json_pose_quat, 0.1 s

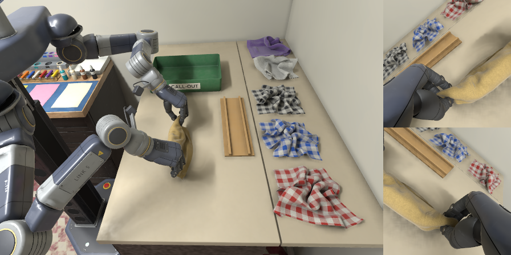R 484 -199 57, -2 10 -99, 99 16 0, 0, tips 17 47 121, 23 58 127, 4 53 124, -12 48 122, -27 50 110. L 485 -2 56, -2 -11 -99, -99 16 0, 0, tips 17 -49 121, 24 -60 127, 3 -48 123, -12 -47 122, -28 -50 109. Base. Camera 602 -637 641, -7 71 -70, 100 4 -7
{"right": {"position": [0.484, -0.199, 0.057], "rotation": [0.040, -0.648, -0.760, -0.034], "gripper": 0.000, "thumb": [0.017, 0.047, 0.121], "index": [0.023, 0.058, 0.127], "middle": [0.004, 0.053, 0.124], "ring": [-0.012, 0.048, 0.122], "little": [-0.027, 0.050, 0.110]}, "left": {"position": [0.485, -0.002, 0.056], "rotation": [0.042, 0.646, -0.761, 0.035], "gripper": 0.000, "thumb": [0.017, -0.049, 0.121], "index": [0.024, -0.060, 0.127], "middle": [0.003, -0.048, 0.123], "ring": [-0.012, -0.047, 0.122], "little": [-0.028, -0.050, 0.109]}, "base": [0.000, 0.000, 0.000]}

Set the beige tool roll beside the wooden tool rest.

{"right": {"position": [0.484, -0.198, 0.063], "rotation": [0.042, -0.648, -0.760, -0.035], "thumb": [0.020, 0.075, 0.105], "index": [0.019, 0.033, 0.115], "middle": [0.005, 0.043, 0.120], "ring": [-0.012, 0.049, 0.122], "little": [-0.027, 0.051, 0.110]}, "left": {"position": [0.485, -0.003, 0.064], "thumb": [0.020, -0.075, 0.105], "index": [0.019, -0.032, 0.115], "middle": [0.004, -0.043, 0.120]}}
